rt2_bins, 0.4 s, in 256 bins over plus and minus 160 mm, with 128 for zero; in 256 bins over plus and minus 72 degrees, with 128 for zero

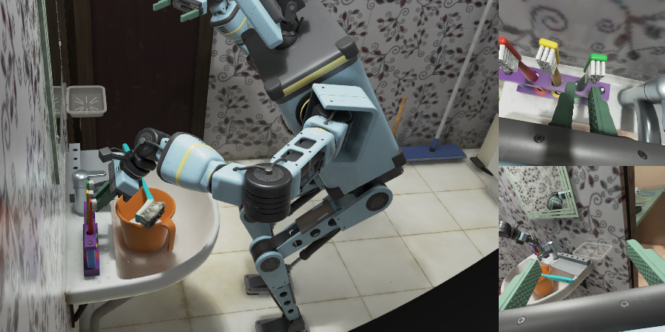R 413 -411 328, 75 66 -7, 66 -75 -2, 110. L 644 283 127, 64 3 -77, 4 -100 -1, 18. Base. Camera 608 1329 1027, -24 -77 -59, -97 21 12

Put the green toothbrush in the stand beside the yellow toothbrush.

0 128 128 128 128 128 128 0 70 127 154 128 128 128 104 128 128 128
